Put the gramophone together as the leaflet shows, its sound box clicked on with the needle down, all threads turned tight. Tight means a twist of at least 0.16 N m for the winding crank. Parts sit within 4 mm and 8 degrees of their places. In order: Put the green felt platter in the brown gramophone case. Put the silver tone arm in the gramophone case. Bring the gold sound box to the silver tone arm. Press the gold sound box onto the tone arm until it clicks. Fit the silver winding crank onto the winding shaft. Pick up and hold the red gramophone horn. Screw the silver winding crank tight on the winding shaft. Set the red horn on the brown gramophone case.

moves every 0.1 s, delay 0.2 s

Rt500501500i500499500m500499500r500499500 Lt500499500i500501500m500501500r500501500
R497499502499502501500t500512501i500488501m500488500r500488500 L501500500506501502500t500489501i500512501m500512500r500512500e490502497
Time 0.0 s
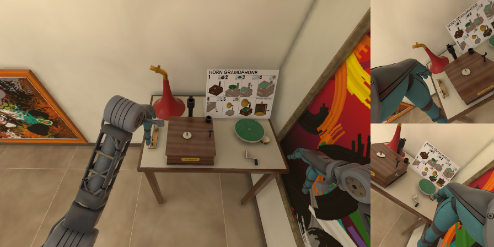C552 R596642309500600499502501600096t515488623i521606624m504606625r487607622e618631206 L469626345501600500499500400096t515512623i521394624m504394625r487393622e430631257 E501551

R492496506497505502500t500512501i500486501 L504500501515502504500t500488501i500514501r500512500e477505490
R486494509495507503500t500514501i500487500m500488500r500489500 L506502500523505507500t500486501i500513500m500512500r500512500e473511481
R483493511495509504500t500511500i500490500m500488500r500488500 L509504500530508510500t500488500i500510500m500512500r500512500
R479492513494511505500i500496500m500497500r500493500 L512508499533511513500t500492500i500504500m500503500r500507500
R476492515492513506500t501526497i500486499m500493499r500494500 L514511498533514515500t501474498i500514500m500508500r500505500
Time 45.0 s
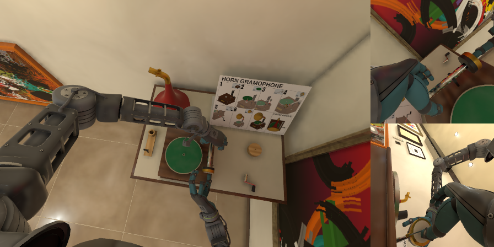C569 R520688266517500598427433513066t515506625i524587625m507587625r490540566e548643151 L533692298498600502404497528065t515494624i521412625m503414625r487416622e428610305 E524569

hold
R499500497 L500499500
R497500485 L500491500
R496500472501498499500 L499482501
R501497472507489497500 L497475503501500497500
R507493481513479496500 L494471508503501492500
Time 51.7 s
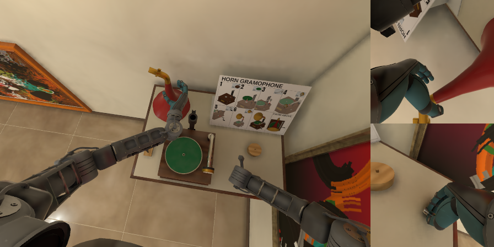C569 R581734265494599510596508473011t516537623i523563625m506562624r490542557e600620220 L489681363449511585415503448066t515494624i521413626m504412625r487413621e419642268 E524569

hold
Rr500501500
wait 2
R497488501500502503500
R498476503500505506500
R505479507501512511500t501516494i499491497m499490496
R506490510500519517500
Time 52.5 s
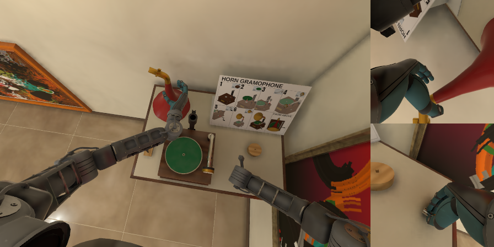C569 R580731265492599510595511471010t515537623i523563625m506562625r490543556e603618218 L489681363449511585415503448066t515494624i521413626m504412625r487413621e419642268 E524569

R505497511500523521500
R505498512500523522500
R506499510500523522500
R505499510500523521500
R503499509500523520500
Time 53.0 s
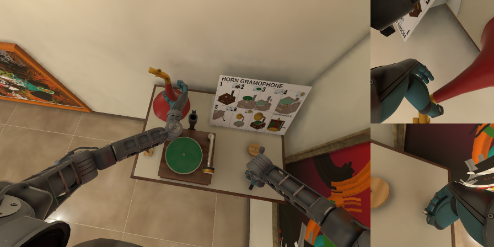C569 R582727271464592518569539439010t515537623i524562625m506562625r490543556e609615213 L489680363449511585414503448066t515494624i521413626m504412625r487413621e419642268 E524569

R502499509499524520500
R501499508498525520500
R500499507498525519500
R499499506498525518500
R498500505497525517500
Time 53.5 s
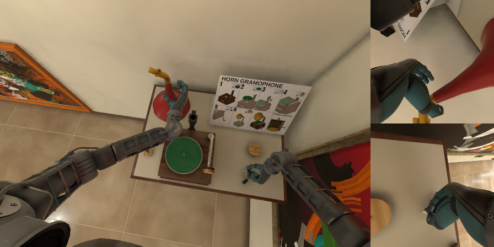C569 R583726276447577536523554419010t515537623i524562625m506562625r490543556e608618209 L489680363449511585415503448066t515494624i521413626m504412625r487413621e419642268 E524569

R496499504496525517500
R495499504496526517500
R494499503495527516500
R493499503494526516500t502516494m500489495
R493498503494526515500
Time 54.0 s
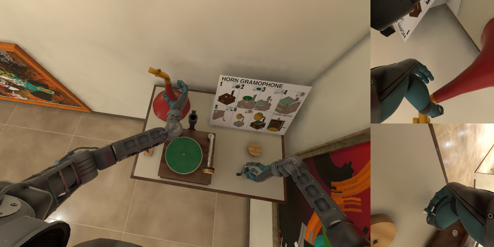C569 R581725280447562558465547419010t515537623i524562625m506562625r490543556e605623205 L489680363449511585415503448066t515494624i521413626m504412625r487413621e419642268 E524569

R493498502494526515500
R493498501493527515500
R491498502492527514500
R491497502492526514500
R491497502491526514500
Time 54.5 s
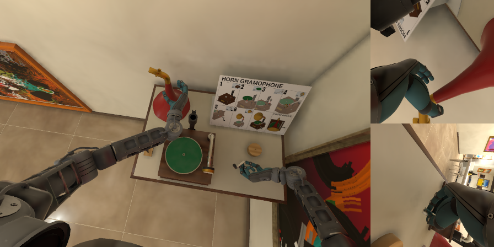C569 R578724282467558575416519449010t516537623i524562625m506562625r490543556e602628195 L489680363449511585415503448066t515494624i521413626m504412625r487413621e419642268 E524569

R491497502491526513500
R490497502490526513500
R490497502490526513500
R490497502489526513500
R489497502489526513500
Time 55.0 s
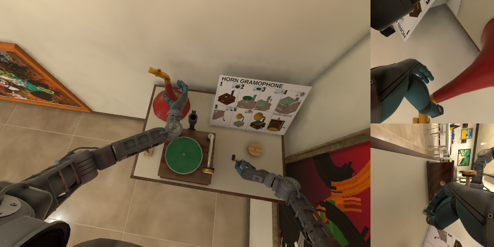C569 R574723283488565575401492490010t516537623i524562625m506561625r490543556e601630187 L489680363449511585415503448066t515494624i521413626m504412625r487413621e419642268 E524569

R488496502489526512500
R488496501488526512500
R488497500487526512500
R487497500487526511500
R485497499486525511500
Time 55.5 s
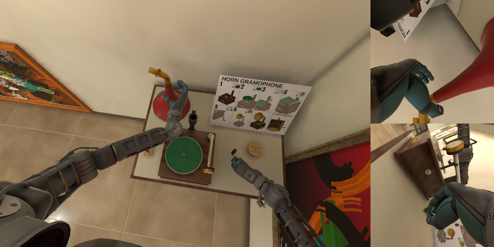C569 R568721283505579561413474542010t516537623i524562625m506561625r490543556e600631179 L489680363449511585415503448066t515494624i521413626m504412625r487413621e419642268 E524569

R485497499486525511500
R486496499485525510500
R484497498485525510500
R485497498485525510500
R483498496484524511500
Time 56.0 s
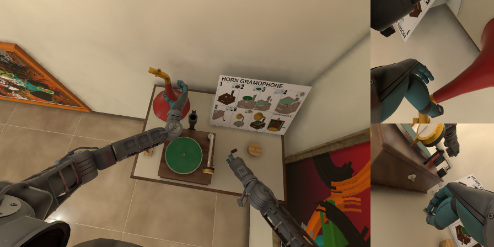C569 R560720282510595530454478586010t516537623i524562625m506561625r490543556e602629181 L489680363449511585415503448066t515494624i521413626m504412625r487413621e419642268 E524569

R484497497484524510500
R485497497484523509500
R486498497486521509500m499489494
R489499498489517507500
R492500498491513505500
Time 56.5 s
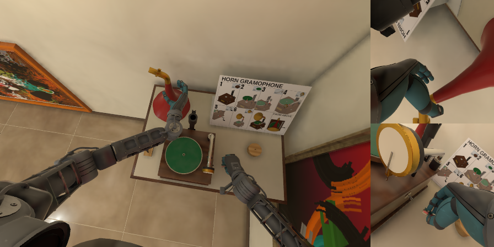C569 R552719279499600501496499600010t516537623i524562625m506561625r490543556e598633184 L489680363449511585415503448066t515494624i521413626m504412625r487413621e419642268 E524569

R496500498495507503500
R499499499498502501500
hold
R500500501
hold
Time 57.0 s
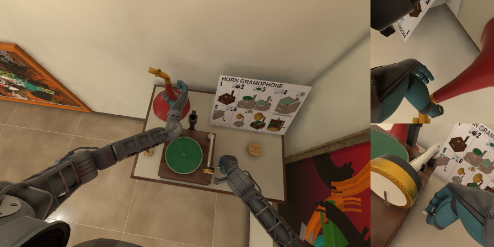C569 R548719277490599488515513598010t516537623i524562625m506561624r490543556e595636186 L489680363449511585415503448066t515494624i521413626m504412625r487413621e419642268 E524569

R499500502500497500500
R497499504501493500500
R495498504501493500500
R495499502500496500500
R494500501
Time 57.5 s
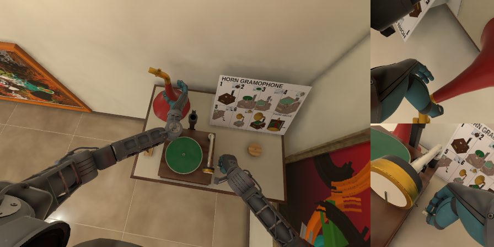C569 R547719278490599488509513599010t516537623i524562625m506561624r490543556e595635188 L489680363449511585415503448066t515494624i521413626m504412625r487413621e419642268 E524569

R494500501
R495500500
R496500500
R496500501
R496500501
